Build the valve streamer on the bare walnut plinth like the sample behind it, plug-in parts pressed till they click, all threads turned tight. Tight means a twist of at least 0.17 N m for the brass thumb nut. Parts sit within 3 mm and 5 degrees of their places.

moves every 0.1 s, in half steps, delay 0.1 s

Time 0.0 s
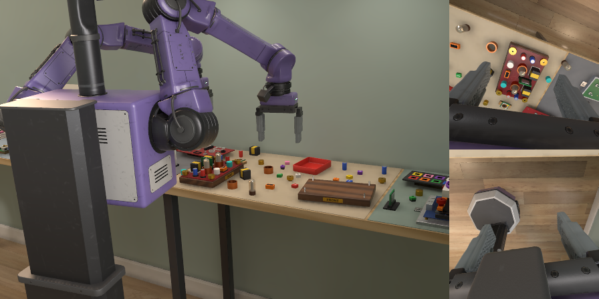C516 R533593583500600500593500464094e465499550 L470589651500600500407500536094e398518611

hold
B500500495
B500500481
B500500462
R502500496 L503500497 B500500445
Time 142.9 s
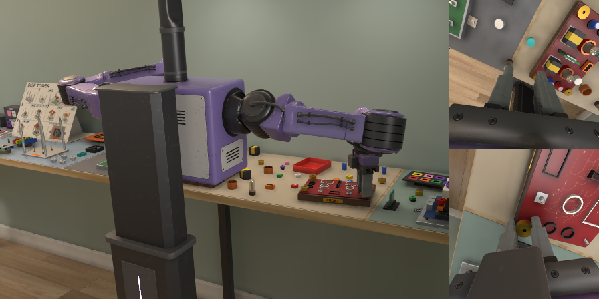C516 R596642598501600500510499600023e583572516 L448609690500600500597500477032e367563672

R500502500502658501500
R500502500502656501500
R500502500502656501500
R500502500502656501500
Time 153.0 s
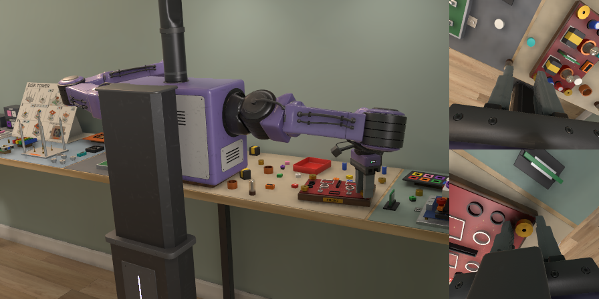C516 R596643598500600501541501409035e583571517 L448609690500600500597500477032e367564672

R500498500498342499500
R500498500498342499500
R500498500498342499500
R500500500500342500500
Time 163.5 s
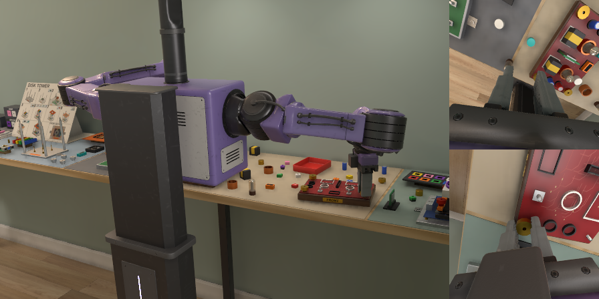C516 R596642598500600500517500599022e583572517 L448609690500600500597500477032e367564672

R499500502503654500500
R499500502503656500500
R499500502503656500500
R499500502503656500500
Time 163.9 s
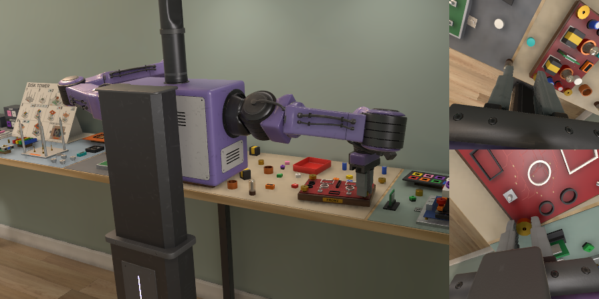C516 R596642598500600500583500556022e583572517 L448608690500600500597500477032e367564672

R499500502503654500500
R499500502503654500500
R499500502503654500500
R500500500503656500500
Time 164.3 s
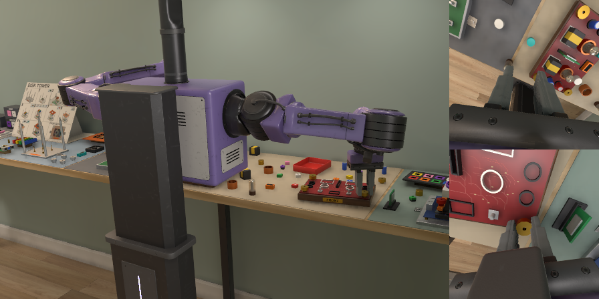C516 R596642598500600500598499480022e583572517 L448608690500600500597500477032e367564672

R500500500503656500500
R500500500503656500500
R500500500502656501500
R500502500502654501500
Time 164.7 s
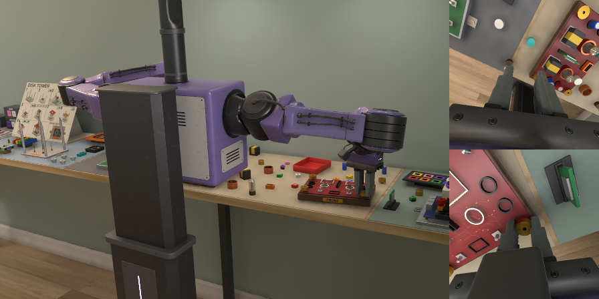C516 R596642598501600500553500415022e583572517 L448609690500600500597500477032e367564672

R500500500502650501500
R500500500503640500500
R500500500503618500500
R500500500503592500500
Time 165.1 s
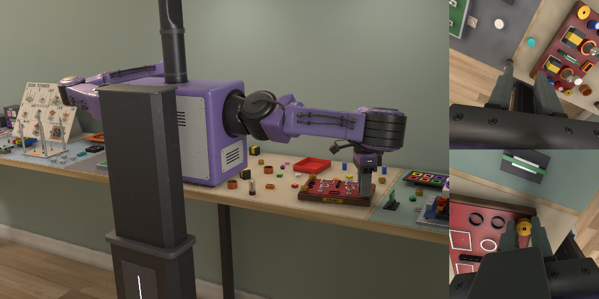C516 R596642598500600500480500402022e583571517 L448609690500600500597500477032e367564672

R500500500503572500500
R500500500503560500500
R500500500503556500500
R500500500500552500500
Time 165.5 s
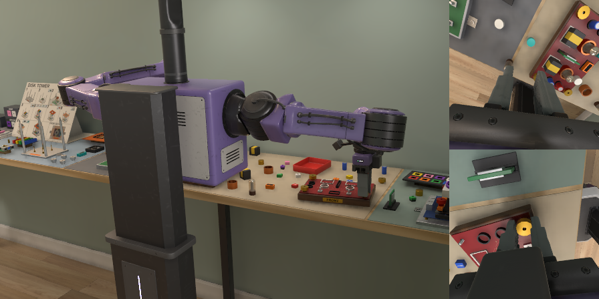C516 R596642598500600500443500418022e583571517 L448609690500600500597500477032e367564672

R500500500500540500500
hold
hold
hold
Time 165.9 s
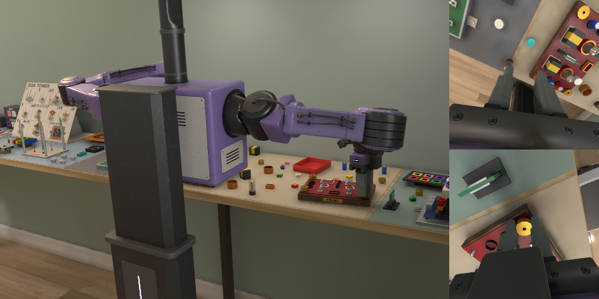C516 R596642598500600500428500431022e583571517 L448609690500600500597500477032e367564672

hold
hold
R500500500500454500513
R500500500500408500500
R500500500500366500500
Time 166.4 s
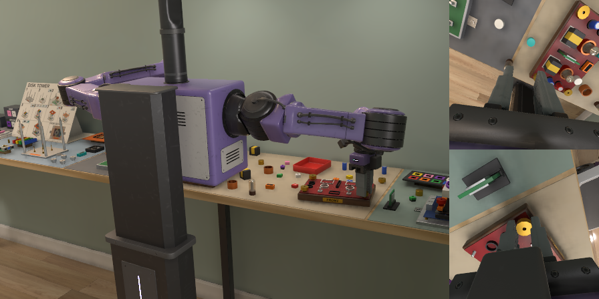C516 R596642598500600500433500426035e583571517 L448609690500600500597500477032e367564672

R500500500500348500500
R500500500498342499500
R500500500498340499500
R500500500498338499500
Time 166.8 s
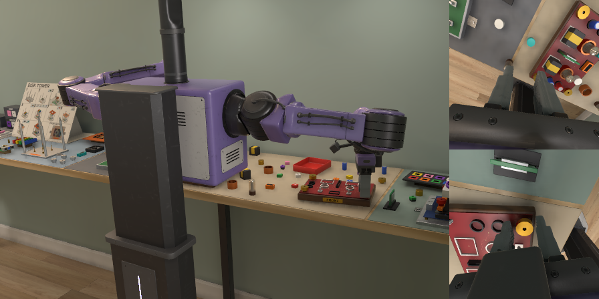C516 R596642598500600500503500400035e583571517 L448609690500600500597500477032e367564672

R500498500498338499500
R500498500500338500500
R500498500500340500500
R500500500497340500500
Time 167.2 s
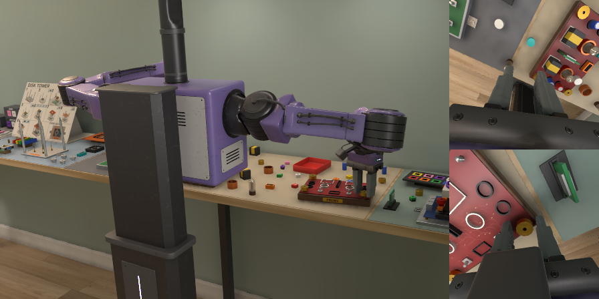C516 R596642598501600501576500436035e583572516 L448609690500600500597500477032e367564672

R500500500498348499500
R500500500498386499500
R500500500500430500500
hold
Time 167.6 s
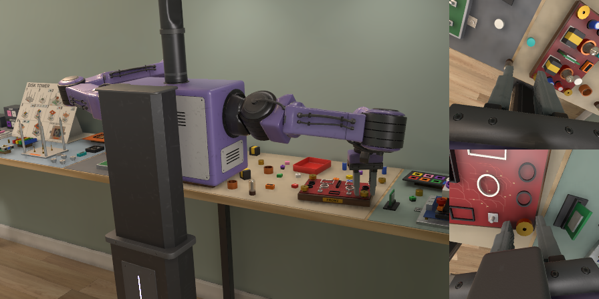C516 R596642598501600500600500498035e583572516 L448609690500600500597500477032e367564672

hold
hold
hold
R500500500500518500465
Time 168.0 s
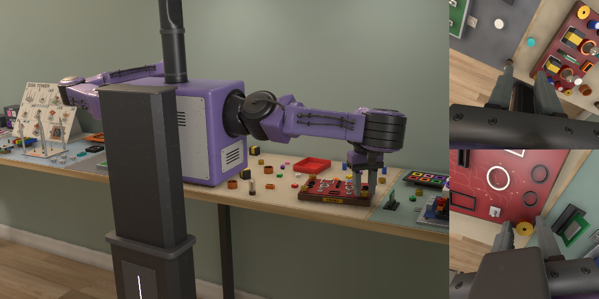C516 R596642598500600501599500512035e583572516 L448609690500600500597500477032e367564672

R500500500500534500500
R500500500500548500500
R500500500500554500500
R500500500500556500500
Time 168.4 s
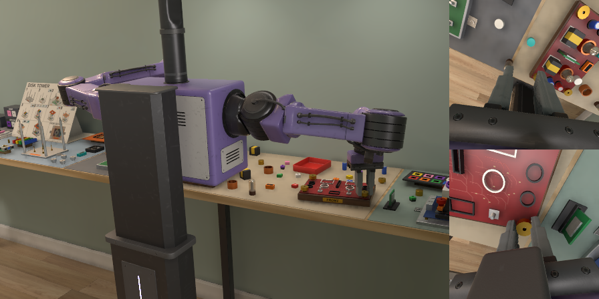C516 R596642598500600500600500496022e583572517 L448609690500600500597500477032e367564672

R500500500500558500500
R500500500500558500500
R500500500500558500500
R500500500500558500500
